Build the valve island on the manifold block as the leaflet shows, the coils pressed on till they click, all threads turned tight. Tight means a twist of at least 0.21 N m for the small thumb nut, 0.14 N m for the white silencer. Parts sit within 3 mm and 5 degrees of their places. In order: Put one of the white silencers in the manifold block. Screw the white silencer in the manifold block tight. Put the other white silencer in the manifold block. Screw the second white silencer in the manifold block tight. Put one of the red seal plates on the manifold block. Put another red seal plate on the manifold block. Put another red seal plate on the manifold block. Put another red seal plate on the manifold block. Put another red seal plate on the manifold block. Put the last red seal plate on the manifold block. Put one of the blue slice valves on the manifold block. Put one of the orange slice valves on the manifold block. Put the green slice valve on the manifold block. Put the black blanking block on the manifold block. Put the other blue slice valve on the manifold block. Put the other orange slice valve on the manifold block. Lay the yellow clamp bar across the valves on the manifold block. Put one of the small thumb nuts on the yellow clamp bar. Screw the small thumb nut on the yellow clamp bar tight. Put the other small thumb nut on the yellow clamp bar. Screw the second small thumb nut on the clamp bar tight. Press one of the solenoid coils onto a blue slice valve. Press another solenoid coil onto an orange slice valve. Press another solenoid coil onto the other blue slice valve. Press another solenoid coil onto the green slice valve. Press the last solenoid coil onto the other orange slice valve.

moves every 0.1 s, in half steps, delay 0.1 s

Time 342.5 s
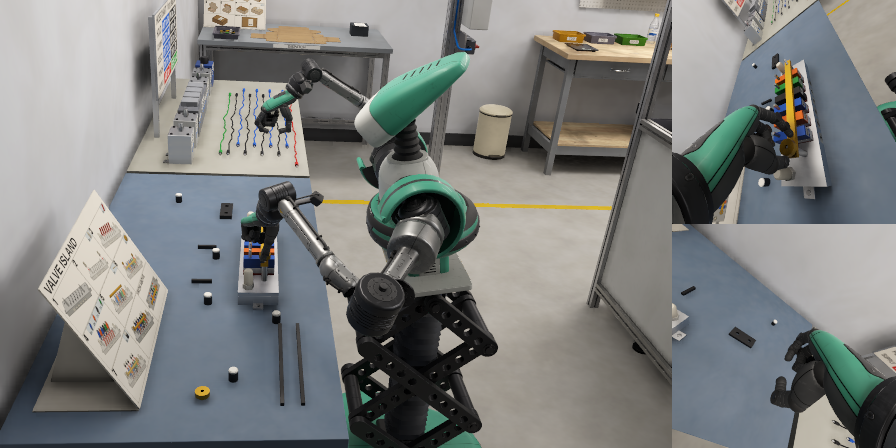C526 R464667745500600500400500491016t517525606i517568608m507544574r490540566l479539559e556661776 L471694611499600501541501409013t505472625i525432625m507455569r490458562l479459556e530673526

Lt509497499i493504499
Lt504488497i499513498
L500500500t501482495i502518496
Lt497483496i503517496
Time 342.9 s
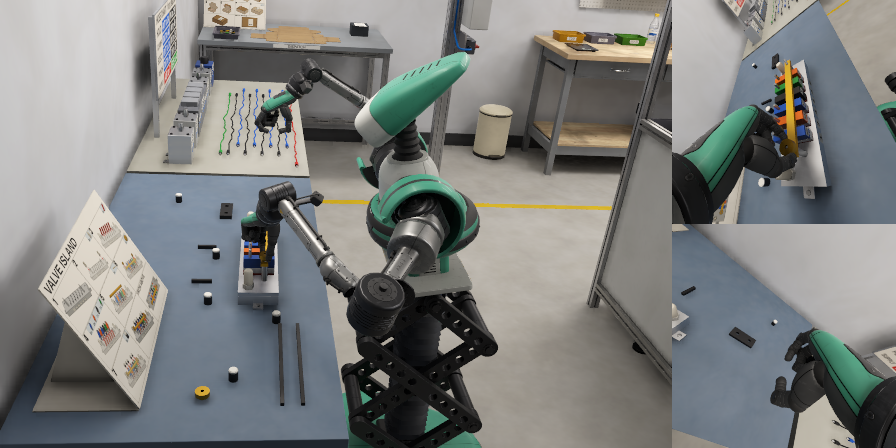C526 R464667745500600500400500491016t517525606i517568608m507544574r490540566l479539559e556661776 L471694611499600501541501409013t517472624i515433625m507455569r490458562l479459556e530673526

Li503517495m500500501
Lt497483496i504517495
Lt498482495
Lt498481495i504518494
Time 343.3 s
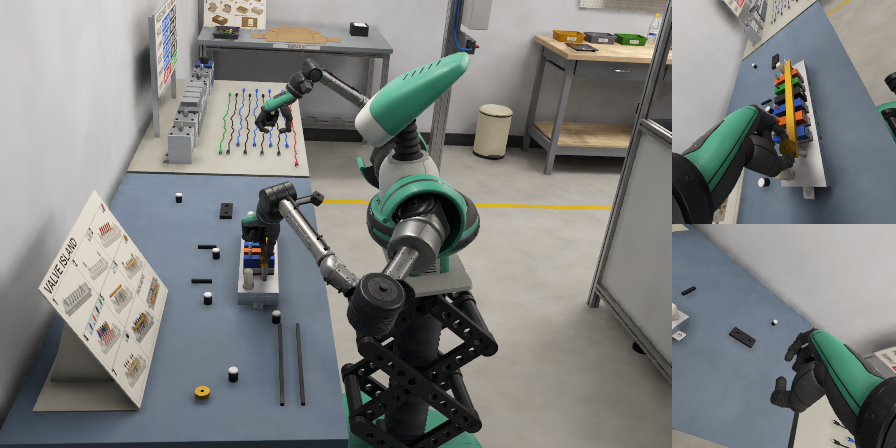C526 R465666745500600500400500491016t517525606i517568608m507544574r490540566l479539559e556661775 L471694611499600501541501409011t512471625i517434625m507455570r490458562l479459556e530673526

Lt499480495i504518494
Lt500479496
Lt502479497i500518495
Lt504480497i498517495
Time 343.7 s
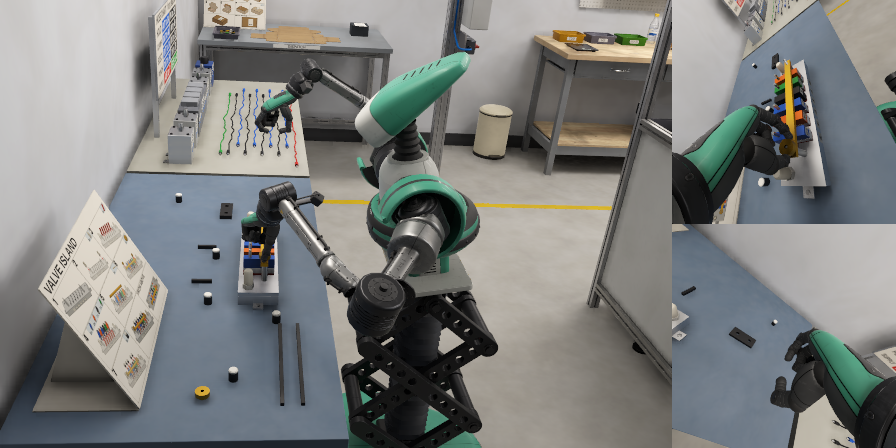C526 R464666745500600500400500491016t517525606i517568608m507544574r490540566l479539559e556661775 L471694610500600501541501409006t504468624i525438625m507455570r490458562l479459556e530673526

Lt497497500i503502500
Lt497500500i505499500
Lt496501500i505497500
Lt500503500i501495500
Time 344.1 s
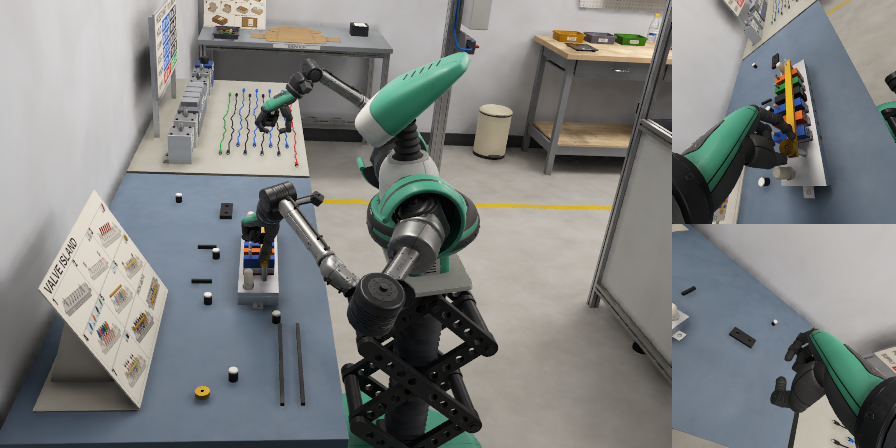C526 R464666745500600500400500491016t517525606i517568608m507544574r490540566l479539559e556661775 L471694610499600501541501409004t499467625i531439625m507455570r490458562l479459556e530673526

Lt507507500i493493500
Lt514508500i486492500
Lt516506499i485495500
Lt511500499i490501500
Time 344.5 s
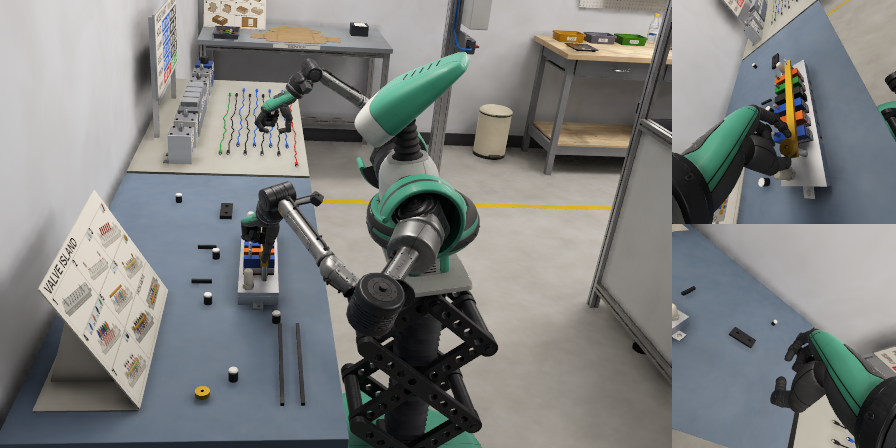C526 R464666745500600500400500491016t517525606i517568608m507544574r490540566l479539559e556661776 L471694610499600501541501409016t509473625i521431625m507455570r490458562l479459556e530673526

Lt506491498i497509498
Lt502484496i501516496
Lt501482496i502517496
Lt497484496i503516496
Li504516495
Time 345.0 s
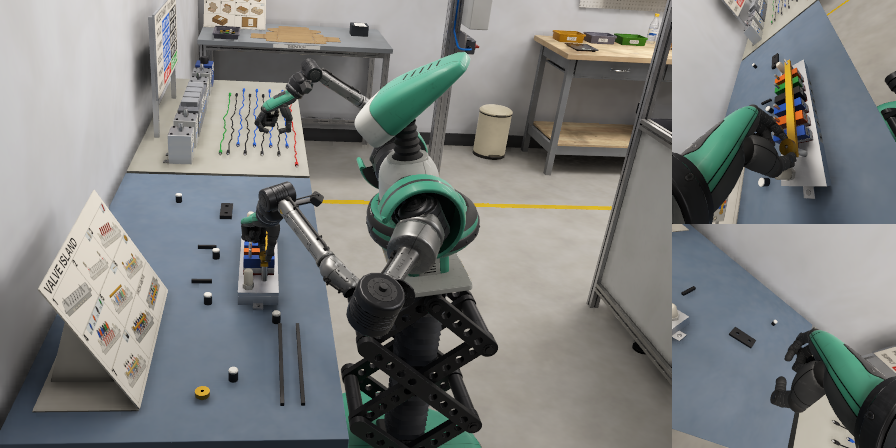C526 R464666745500600500400500491016t517525606i517568608m507544574r490540566l479539559e556661775 L471694610499600501541501409011t516471624i515434625m507455570r490458562l479459556e530673526

Lt496483495i504517495
Lt498482495i504517494
L500500500t498480495i503517494
Lt499479496i503518495
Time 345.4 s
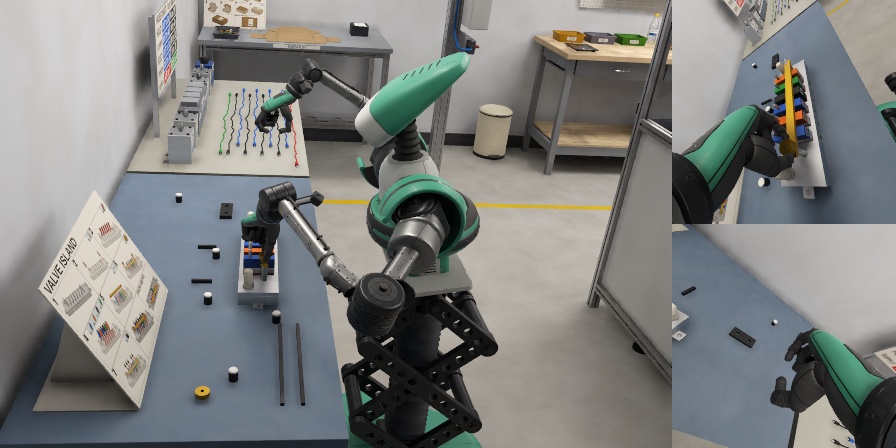C526 R464666745500600500400500491016t517525606i517568608m507544574r490540566l479539559e556661775 L471694611499600501541501409010t511470624i519435625m507455570r490458562l479459556e530673526

Lt501479496i502518495
Lt503479496
Li497517494
Lt497499500i503499500
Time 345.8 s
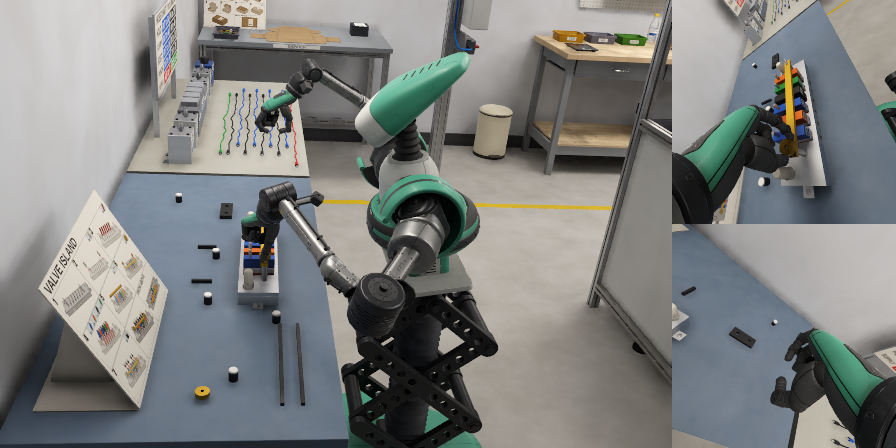C526 R464666745500600500400500491016t517525606i517568608m507544574r490540566l479539559e556661775 L471694610499600501541501409004t502466624i528440625m507455570r490458562l479459556e530673526

Lt496501500i505497500
Lt498503500i503495500
Lt504505500i496493500
Lt512508500i489492500
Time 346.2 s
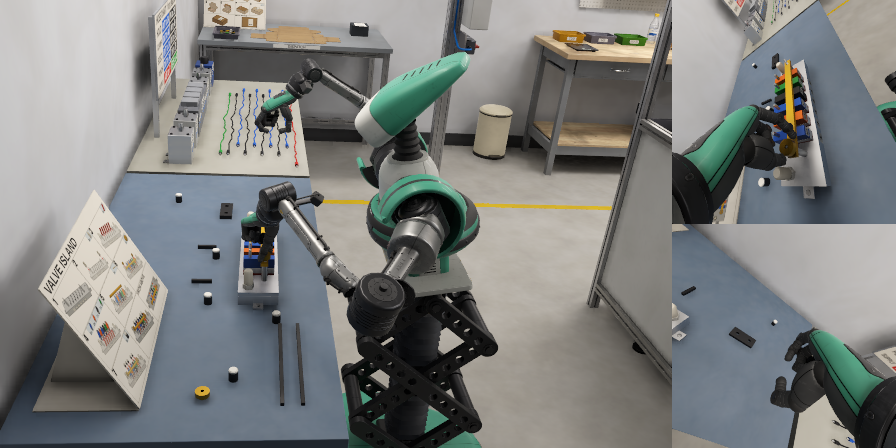C526 R464667745500600500400500491016t517525606i517568608m507544574r490540566l479539559e556661775 L471694611499600501541501409005t498467624i532438625m507455570r490458562l479459556e530673526

Lt516507500i484493500
Lt514503500i488498500
Lt507495499i494506499
L500500500t503486497i500514497
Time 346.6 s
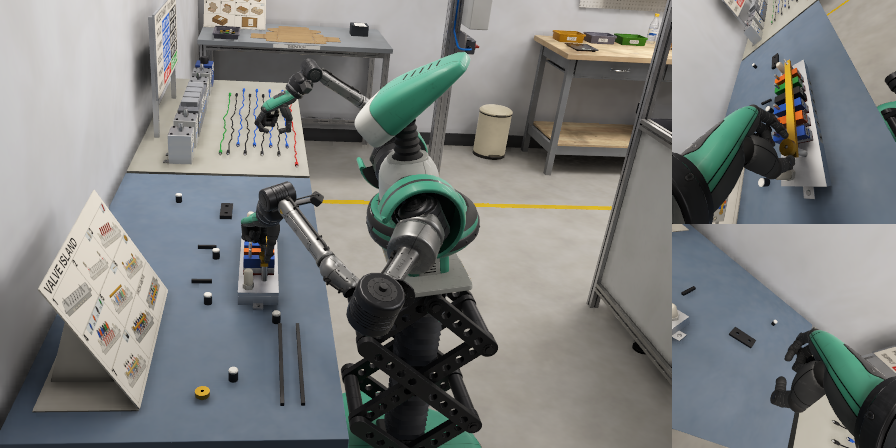C526 R464666745500600500400500491016t517525606i517568608m507544574r490540566l479539559e556661776 L471694611499600501541501409017t514474624i516430625m507455570r490458562l479459556e530673526

Lt501481496i502518496
Lt498483496
Li503516496
Lt497483495i504517495
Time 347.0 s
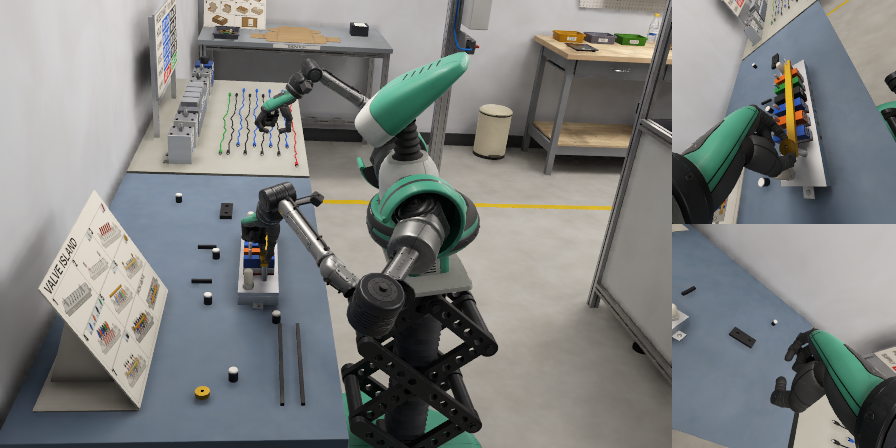C526 R464666745500600500400500491016t517525606i517568608m507544574r490540566l479539559e556661775 L471694610499600501541501409012t515471625i515434625m507455570r490458562l479459556e530673526

Lt497481495i505517495
Lt497480495i504517494
Lt498479495i503518494
Lt500478496i502518495
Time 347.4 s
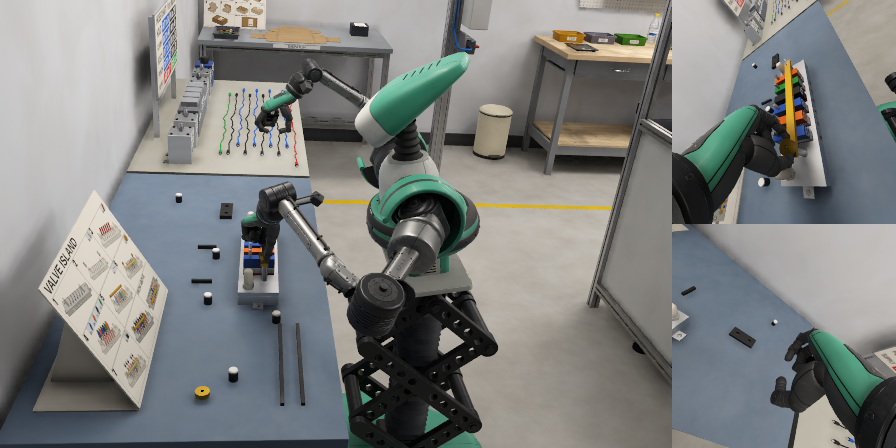C526 R464666745500600500400500491016t517525606i517568608m507544574r490540566l479539559e556661775 L471694610499600501541501409011t510471625i520435625m507455570r490458562l479459556e530673526

Lt502478496i501518495
Lt504478496i499517495
Lt497496500i504501500
Lt496500500i505498500
